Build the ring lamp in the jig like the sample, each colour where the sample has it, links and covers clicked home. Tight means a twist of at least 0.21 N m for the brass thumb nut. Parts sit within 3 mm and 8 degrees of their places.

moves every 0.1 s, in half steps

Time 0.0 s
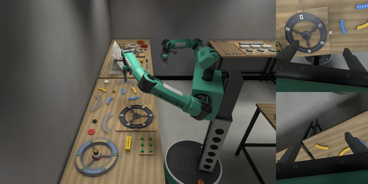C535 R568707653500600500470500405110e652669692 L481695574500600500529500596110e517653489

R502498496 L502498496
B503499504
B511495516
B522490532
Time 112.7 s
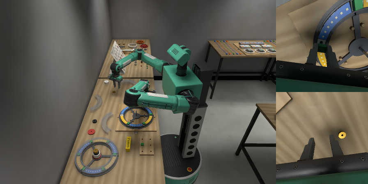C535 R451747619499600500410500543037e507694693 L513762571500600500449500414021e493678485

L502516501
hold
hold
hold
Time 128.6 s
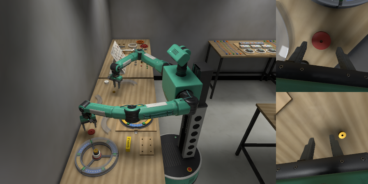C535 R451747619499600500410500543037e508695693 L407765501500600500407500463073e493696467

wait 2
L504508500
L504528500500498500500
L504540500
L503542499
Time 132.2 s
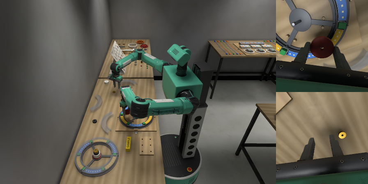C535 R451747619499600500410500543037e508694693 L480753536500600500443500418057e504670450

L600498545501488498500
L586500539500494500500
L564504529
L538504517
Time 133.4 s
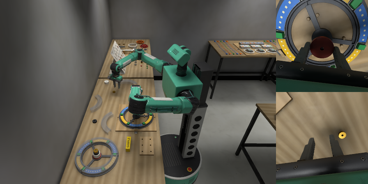C535 R451747619499600500410500543037e507694693 L496758544500600501447500415057e502669457

L503516499e496506505
L503516499e496506505
Le497506501
hold
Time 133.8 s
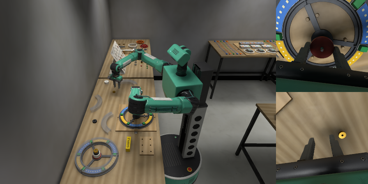C535 R451747619499600500410500543037e507694693 L496760544500600501447500415057e501670458

hold
hold
L503516499
L503532499
L503542499
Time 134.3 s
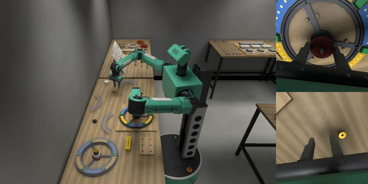C535 R451747619499600500410500543037e507694693 L497764544500600501447500415057e500673458

L501538498
L503530497
L503518499
L503510499
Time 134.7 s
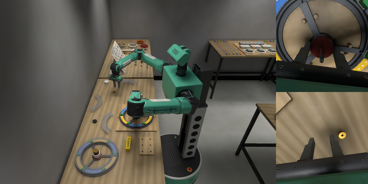C535 R451747619499600500410500543037e507694693 L496770544500600501447500415057e499677459

L503502499
hold
hold
R503498499500500500528 L503498499501500498516
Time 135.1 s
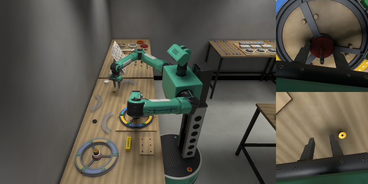C535 R451747619499600500410500543037e507694693 L496771544500600501447500415058e498677459

hold
hold
hold
R499498502 L501494498
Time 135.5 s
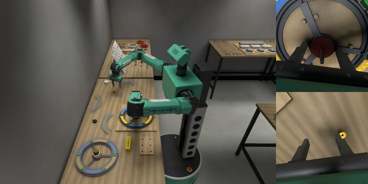C535 R451747619499600500410500543065e508694693 L497771544501600501447501415073e498677459

R488502521 L501472498
R476506544500498500500 L501446494e513466491
R463512569500494500500 L498426479
R453516584502492501500 L492418459
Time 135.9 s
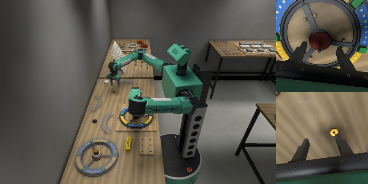C535 R445749630500600500409500541065e510695695 L496759541500600501447501415073e501671456

R449516589502490501500 L483438431
R447514588502488501500 L476466408
R449516589500486500500 L474484396
R449516589500486500500 L472490395e556504420
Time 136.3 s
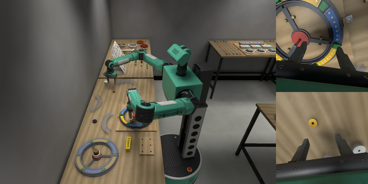C535 R434753649500600500405500532065e513697697 L490752523501600501447501415073e511668439

R449516593502488501500e497498497 L472492395499500502500
R450516592502488501500 L472490397
R448514591501488503500 L474492396
R449516589502488501500 L472492395
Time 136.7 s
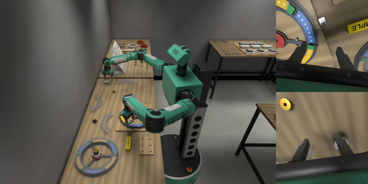C535 R423757668500600500403500524065e513698697 L484751501500600501447501415073e524670423

R451518585502490501500 L472492395e556510448
R455518576500492500500 L472490395
R468522556 L472490397
R481522533 L472492395
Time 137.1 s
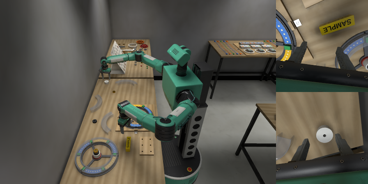C535 R415762683501600499402501520065e508700693 L477749480500600501447501415073e536673412

R492514514 L472492395497500501500
L474492396
R503498499501500503500 L475492399e530508483
R503496497 L475492405
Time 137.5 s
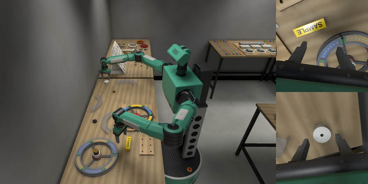C535 R414763684500600500402500520065e507700693 L471748459500600500447500415073e545676406

L480492423
L485494445
L493496471
hold
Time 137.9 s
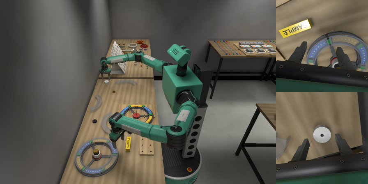C535 R414763684500600500402500520065e507700693 L468747449500600500447500415073e549678403

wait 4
L502500501
hold
L502500501
hold
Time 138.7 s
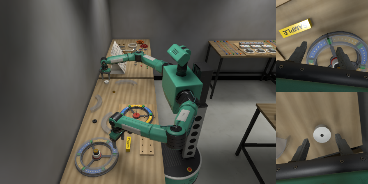C535 R414763684500600500402500520065e507700693 L468747449500600500447500415073e548678404

hold
R503516499
R502534501
R502540501
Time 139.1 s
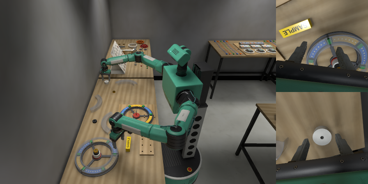C535 R414768684500600500402500520065e507702693 L468747449500600500447500415073e548678404

R503534499
R503524499
R503518499
hold
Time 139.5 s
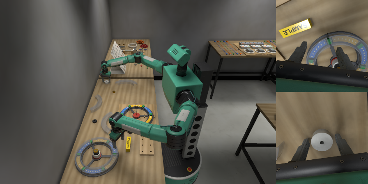C535 R414773684500600500402500520065e507704692 L468747449500600500447500415073e548678404

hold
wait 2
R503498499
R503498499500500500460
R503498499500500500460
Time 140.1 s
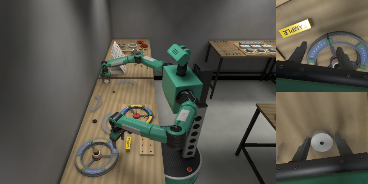C535 R414773684500600500402500520052e506704692 L468747449500600500447500415073e548678404

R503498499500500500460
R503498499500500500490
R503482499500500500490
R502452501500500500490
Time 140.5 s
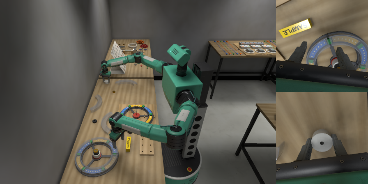C535 R414771684500600500402500520048e507704692 L468747449500600500447500415073e548678404

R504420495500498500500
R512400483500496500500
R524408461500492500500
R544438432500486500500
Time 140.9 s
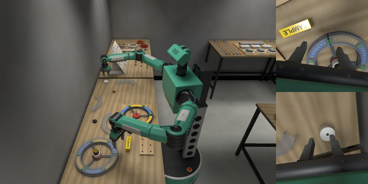C535 R417754679499600500401499515038e509698694 L468747449500600500447500415073e548678404

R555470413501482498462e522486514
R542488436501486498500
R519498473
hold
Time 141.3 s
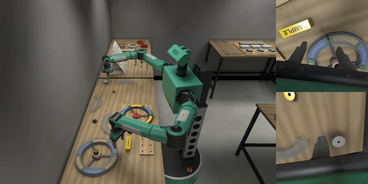C535 R423751668500600501400500508000e513696697 L468747449500600500447500415073e548678404

hold
R503498499
R503498499500500500540
R492506512500500500540
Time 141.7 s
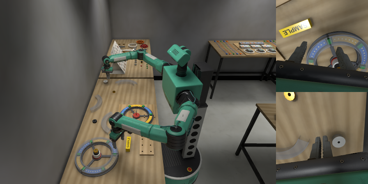C535 R423752668500600501400500508016e512697697 L468747449500600500447500415073e548678404

R477520531500500500540
R464534552500500500538
R453542566499500502500
R454540563
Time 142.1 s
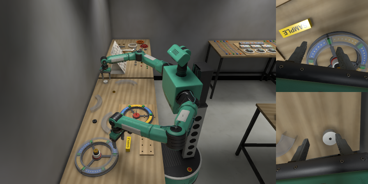C535 R415759679500600500400500508065e508699694 L468747449500600500447500415073e548678404

R465530548
R481516527
R495504511
hold
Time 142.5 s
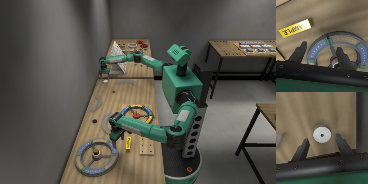C535 R411763685500600500400500508065e505701691 L468747449500600500447500415073e549678404

hold
R503500499
R502516501
R502534501
R503540499
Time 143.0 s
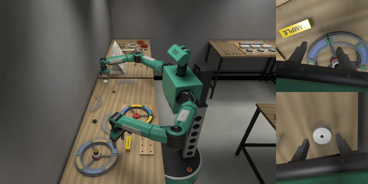C535 R411766685500600500400500508065e505702691 L468747449500600500447500415073e549678404

R503534499
R503524499
R503518499
R503510499
